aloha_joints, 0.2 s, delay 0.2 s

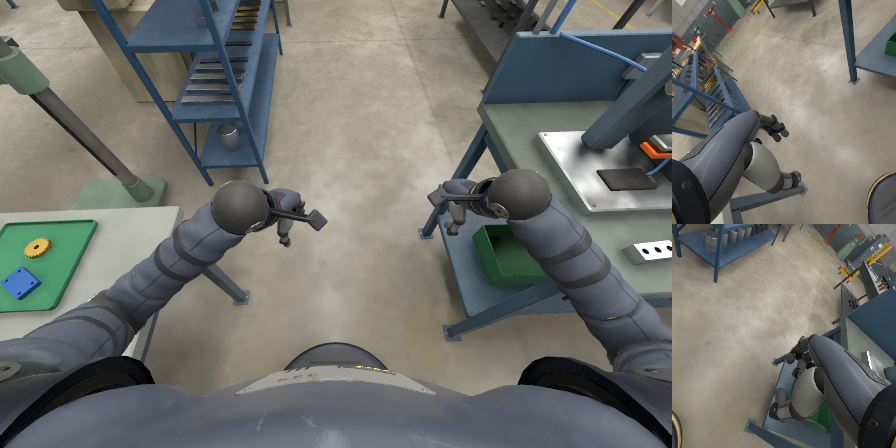R joints 14 45 -21 132 31 -92 41, 438 -241 944, -7 0 -100, 100 0 -7, 26, tips 16 19 107, 16 75 108, 6 44 75, -10 40 66, -21 39 59. L joints 26 29 -44 134 20 -103 46, 411 98 943, -7 2 -100, -98 20 7, 57, tips 15 -11 124, 24 -82 125, 6 -83 125, -10 -40 66, -21 -39 59. Torso joints 744. Base. Head 0 59. Camera 119 0 1440, 52 0 -85, 0 -100 0
[0.457, 0.504, -0.770, 2.334, 0.351, -1.791, 0.795, 0.59, 0.015, -0.011, 0.124, 0.024, -0.082, 0.125, 0.006, -0.083, 0.125, -0.010, -0.040, 0.066, -0.021, -0.039, 0.059, 0.239, 0.792, -0.360, 2.312, 0.536, -1.612, 0.723, 0.27, 0.016, 0.019, 0.107, 0.016, 0.075, 0.108, 0.006, 0.044, 0.075, -0.010, 0.040, 0.066, -0.021, 0.039, 0.059, 0.744, 0.000, 0.000, 0.000, 0.001, 1.023]

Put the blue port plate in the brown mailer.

[0.459, 0.500, -0.773, 2.335, 0.348, -1.796, 0.796, 0.59, 0.015, -0.011, 0.124, 0.024, -0.083, 0.125, 0.006, -0.083, 0.125, -0.010, -0.040, 0.065, -0.021, -0.039, 0.059, 0.232, 0.797, -0.355, 2.317, 0.537, -1.609, 0.724, 0.27, 0.016, 0.018, 0.107, 0.016, 0.075, 0.108, 0.006, 0.044, 0.075, -0.010, 0.040, 0.066, -0.021, 0.039, 0.059, 0.744, 0.032, 0.001, 0.046, 0.000, 1.023]
